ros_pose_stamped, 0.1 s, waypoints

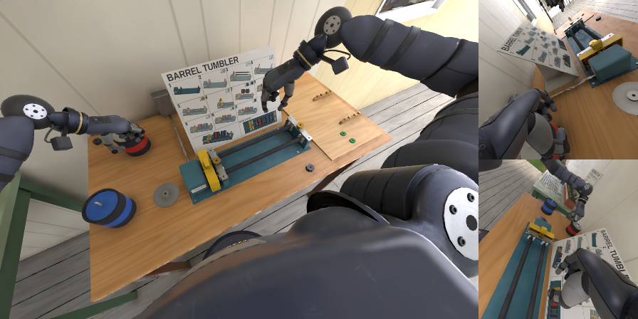R 431 -300 1041, 0 0 -100, 28 96 0, 17, tips 15 24 125, 16 69 126, 7 43 74, -9 40 66, -21 39 59. L 559 161 950, 0 1 -100, -26 97 1, 22, tips 17 -21 107, 17 -72 107, 7 -44 74, -10 -40 66, -21 -40 59. Base. Camera 112 -29 1387, 47 -22 -85, -43 -90 0
right_pose: {position: {x: 0.4313, y: -0.2997, z: 1.0408}, orientation: {x: 0.139, y: 0.990, z: -0.001, w: 0.001}}
right_gripper: {position: 0.0174}
right_thumb: {thumb_x: 0.0153, thumb_y: 0.0239, thumb_z: 0.1246}
right_index: {index_x: 0.0156, index_y: 0.0692, index_z: 0.1256}
right_middle: {middle_x: 0.0065, middle_y: 0.0434, middle_z: 0.0741}
right_ring: {ring_x: -0.0094, ring_y: 0.0404, ring_z: 0.0660}
right_little: {little_x: -0.0213, little_y: 0.0389, little_z: 0.0593}
left_pose: {position: {x: 0.5595, y: 0.1615, z: 0.9497}, orientation: {x: 0.132, y: -0.991, z: -0.003, w: 0.001}}
left_gripper: {position: 0.0218}
left_thumb: {thumb_x: 0.0169, thumb_y: -0.0210, thumb_z: 0.1065}
left_index: {index_x: 0.0167, index_y: -0.0720, index_z: 0.1073}
left_middle: {middle_x: 0.0066, middle_y: -0.0437, middle_z: 0.0742}
left_ring: {ring_x: -0.0097, ring_y: -0.0403, ring_z: 0.0661}
left_little: {little_x: -0.0215, little_y: -0.0395, little_z: 0.0591}
base: {forward: 0.0000, left: 0.0000, turn_left: 0.000}

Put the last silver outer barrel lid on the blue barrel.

right_pose: {position: {x: 0.4316, y: -0.3006, z: 1.0401}, orientation: {x: 0.139, y: 0.990, z: -0.001, w: 0.002}}
right_gripper: {position: 0.0177}
right_thumb: {thumb_x: 0.0154, thumb_y: 0.0233, thumb_z: 0.1248}
right_index: {index_x: 0.0160, index_y: 0.0689, index_z: 0.1257}
right_middle: {middle_x: 0.0065, middle_y: 0.0435, middle_z: 0.0743}
right_ring: {ring_x: -0.0095, ring_y: 0.0396, ring_z: 0.0654}
right_little: {little_x: -0.0211, little_y: 0.0389, little_z: 0.0588}
left_pose: {position: {x: 0.4922, y: 0.1426, z: 0.9256}, orientation: {x: 0.132, y: -0.991, z: 0.002, w: -0.001}}
left_gripper: {position: 0.0217}
left_thumb: {thumb_x: 0.0164, thumb_y: -0.0213, thumb_z: 0.1059}
left_index: {index_x: 0.0164, index_y: -0.0721, index_z: 0.1073}
left_middle: {middle_x: 0.0066, middle_y: -0.0437, middle_z: 0.0743}
left_ring: {ring_x: -0.0097, ring_y: -0.0404, ring_z: 0.0663}
left_little: {little_x: -0.0212, little_y: -0.0397, little_z: 0.0590}
base: {forward: 0.0001, left: 0.0000, turn_left: 0.001}
